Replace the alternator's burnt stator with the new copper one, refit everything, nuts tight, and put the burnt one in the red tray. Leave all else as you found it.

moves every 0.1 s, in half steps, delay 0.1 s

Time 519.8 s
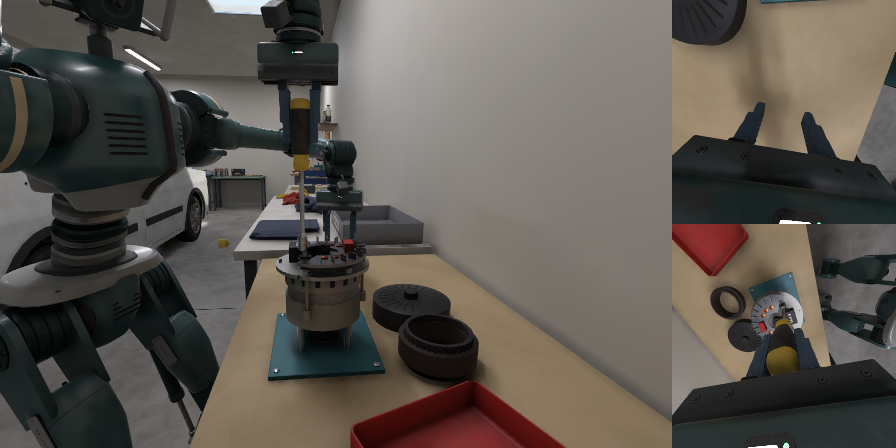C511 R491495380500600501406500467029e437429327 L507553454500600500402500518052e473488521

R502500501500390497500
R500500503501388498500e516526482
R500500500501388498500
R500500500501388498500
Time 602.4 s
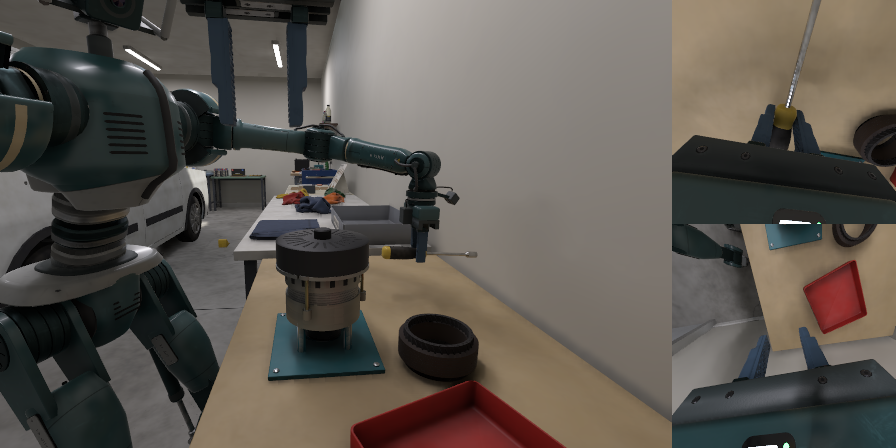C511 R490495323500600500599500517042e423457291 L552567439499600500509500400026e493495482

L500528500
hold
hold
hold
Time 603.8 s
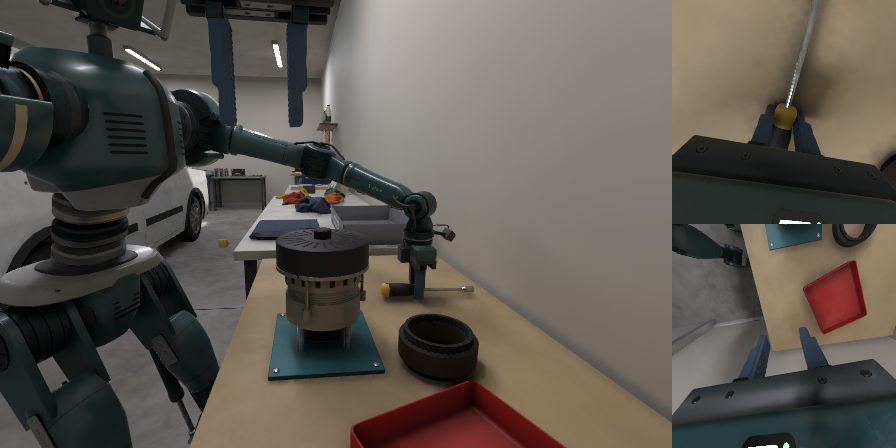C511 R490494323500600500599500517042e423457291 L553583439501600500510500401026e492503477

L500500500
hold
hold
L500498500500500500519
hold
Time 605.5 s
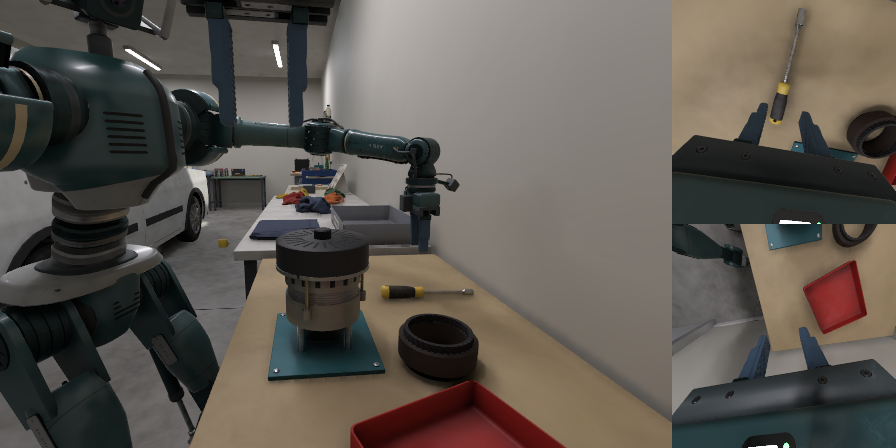C511 R490495323500600500599500517042e423456291 L553542439502600500510500401045e493484485

L493378502
L487380508
L466390522499506502500
R503502502500502500518 L443406535500514503500
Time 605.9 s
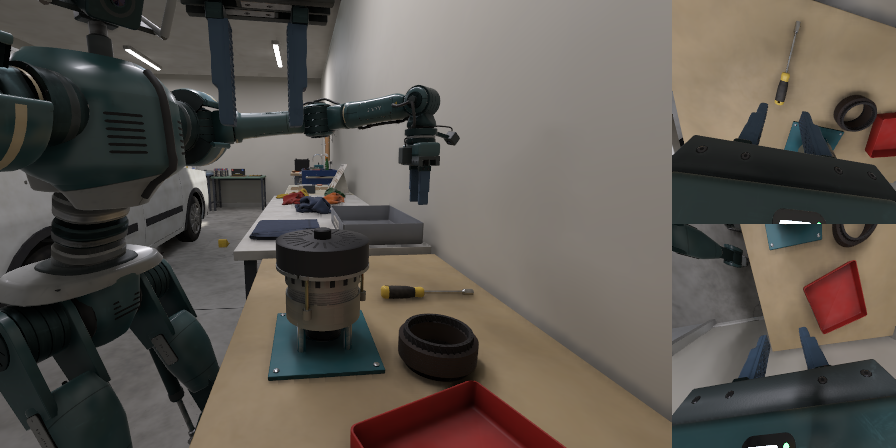C511 R490495323500600500599500517043e423456291 L547518442501600500507500400045e491473490

R520516510500506500500 L423428549502520501500
R540532517500512500500 L409446557500522503500
R562550527500518500500 L403458562499522502500e448490591
R581560536500520500500 L400464562499522502500e442492587
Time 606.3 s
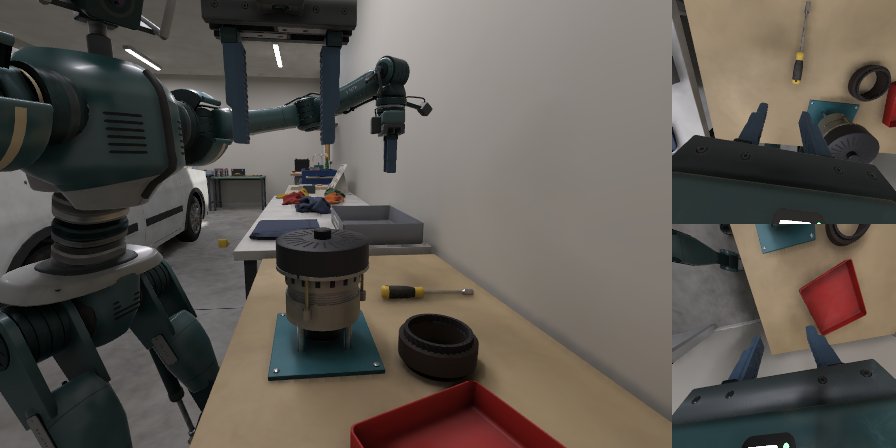C511 R498501326500600500600500509060e429458295 L531507452501600500494500400045e482469508

R588568539500522500500 L399464564500524503500
R591570539498524499500 L400462562500524503500
R588570539498524499500 L404464560500522503500
R581562536500522497500 L411468555500520503500
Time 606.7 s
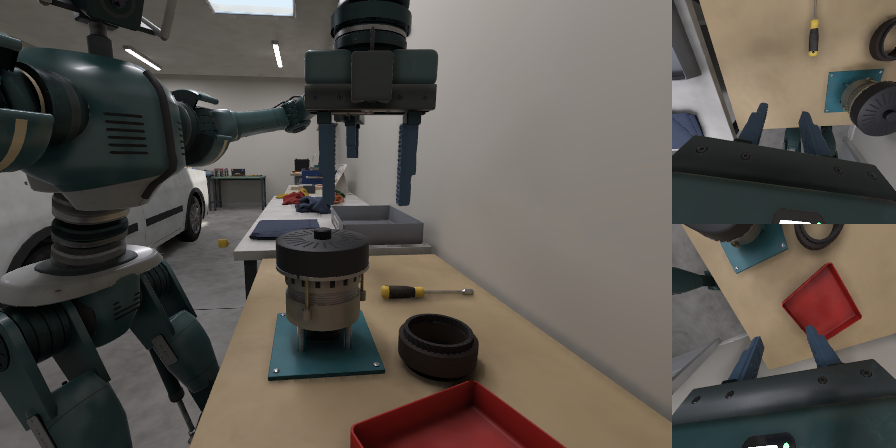C511 R518517336499600500600501490060e446463307 L507498467501600500475500403045e468469524

R562548527500516497500 L430476543500516503500
R542532517500512500500 L454484528500510503500
R524516508 L478492513
L492498504499502502500
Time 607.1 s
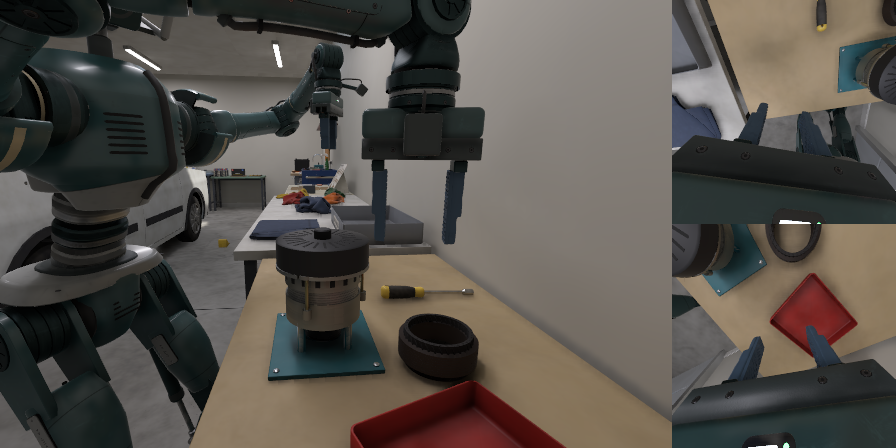C511 R526523340499600500599501483060e454468316 L499494473501600500469500405045e461471530

R501500498500500497500
R498500499
hold
hold
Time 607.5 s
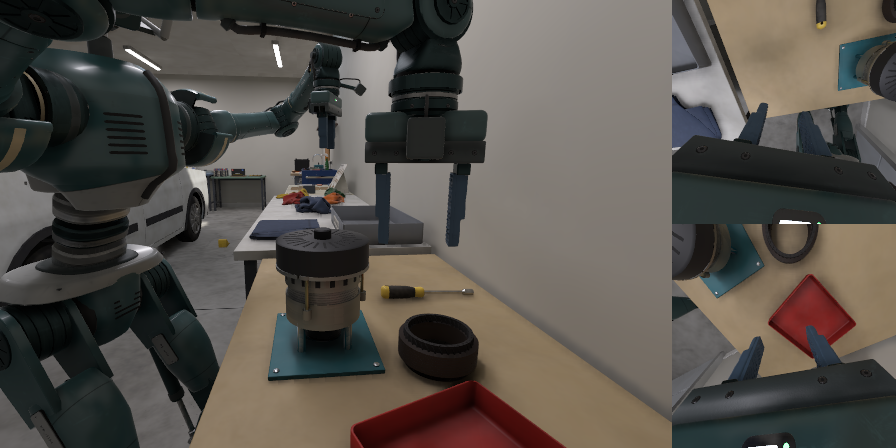C511 R526523339500600500599500483060e454468316 L499494473500600500469500405045e461471530

hold
B500499504
B501495516
B502490533
B503485549
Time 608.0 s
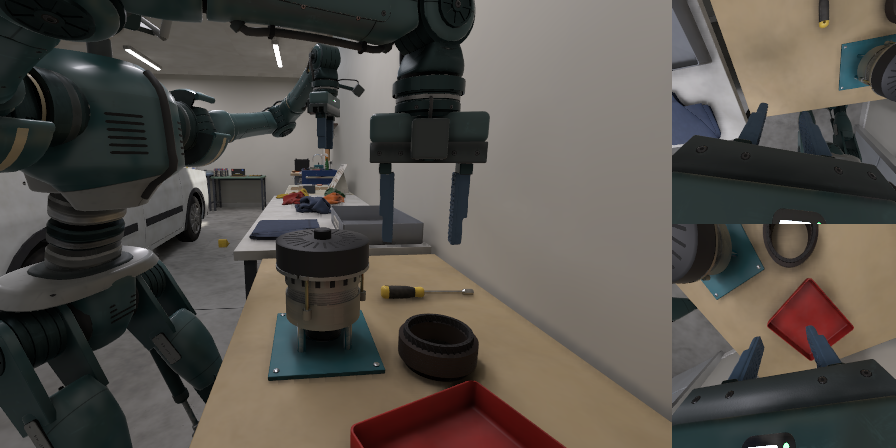C511 R529523344500600500599500488060e458468317 L496495476500600500473500404045e455471531

B504482561
B505481566
B505481566
B504482560
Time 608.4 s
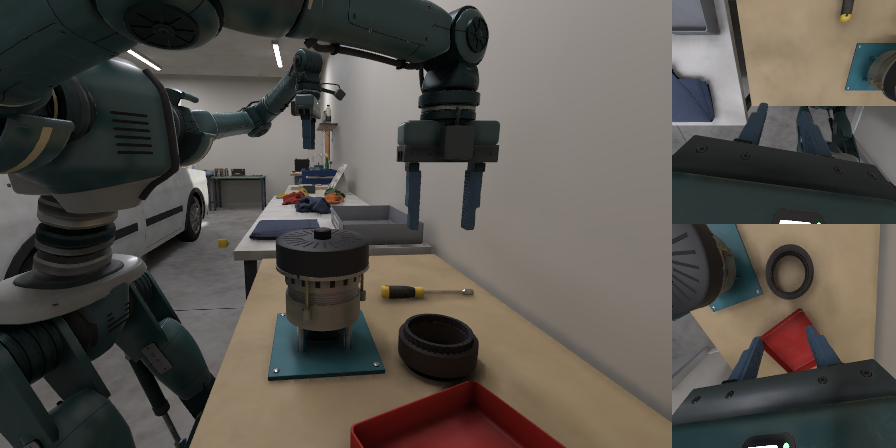C511 R540523363500600500600500507060e476468323 L483495486500600500492500400045e432471533

B503485551
B502490536
B501495519
hold
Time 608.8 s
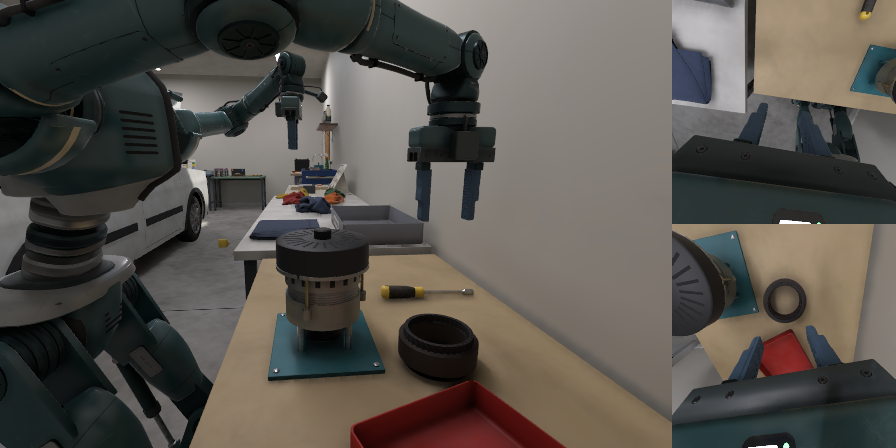C511 R545523376500600500598500518060e486468328 L473495491500600500504500400045e418471532

hold
hold
hold
R500504500
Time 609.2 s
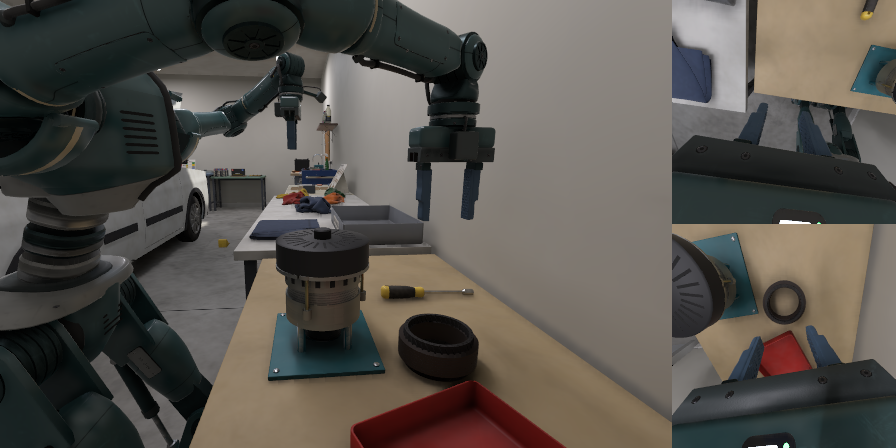C511 R545523376500600500598500518060e486468328 L474495491500600500503500400045e418471532

R500526500
R500556497
R500586497
R501606496
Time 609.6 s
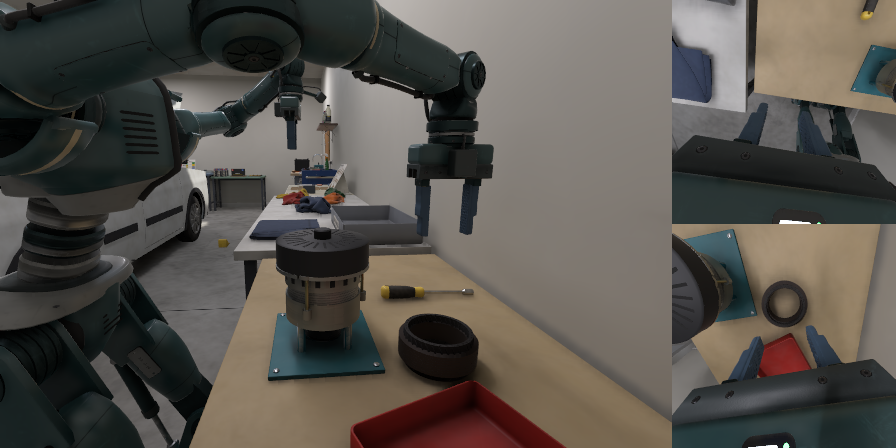C511 R545537375500600500598500518060e486473327 L474495491500600500503500400045e418471532

R500614497
R500606497
R501582498
R501554498
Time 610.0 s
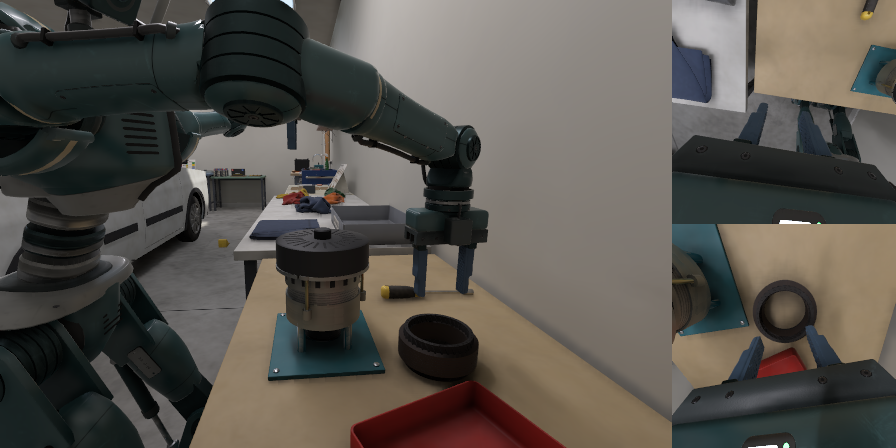C511 R545556375500600500598500518060e487484329 L474495491500600500503500400045e418471532

R500526500
hold
hold
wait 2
R502524507
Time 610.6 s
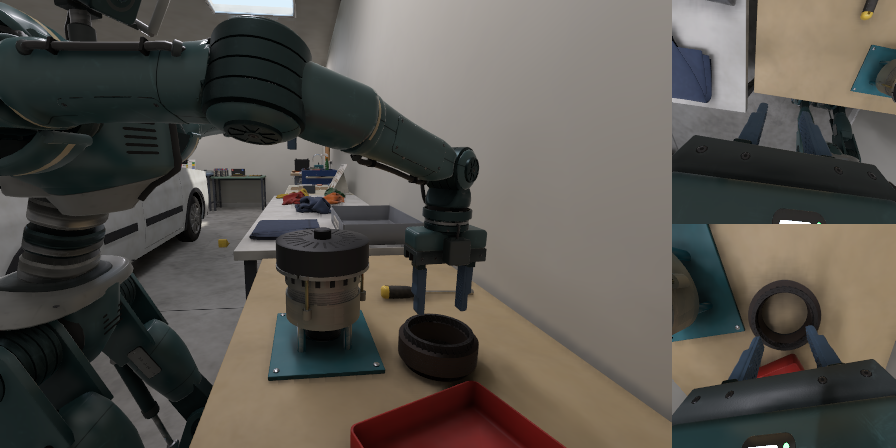C511 R545560375500600500598500518060e487486329 L474495491500600500503500400045e418471532

R504548511
R501552508
R502540504500502500512
R500524500
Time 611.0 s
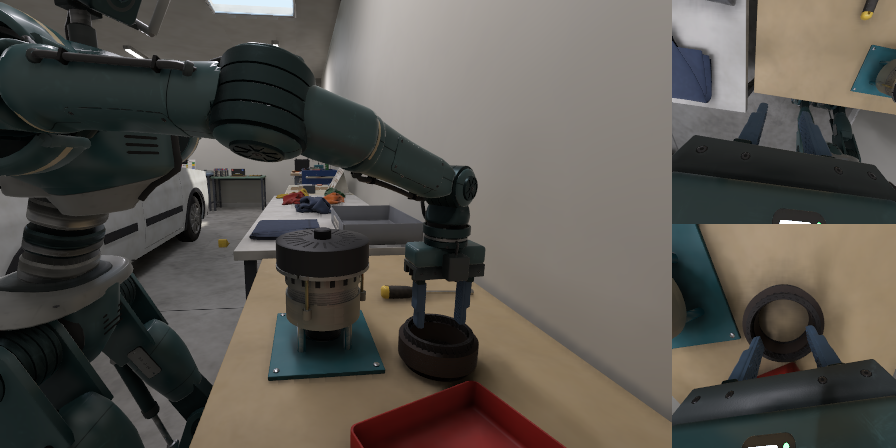C511 R546569376500600500598500518060e488491333 L474495491500600500503500400045e418471532

R499508502
hold
hold
hold
R500498500500500500507
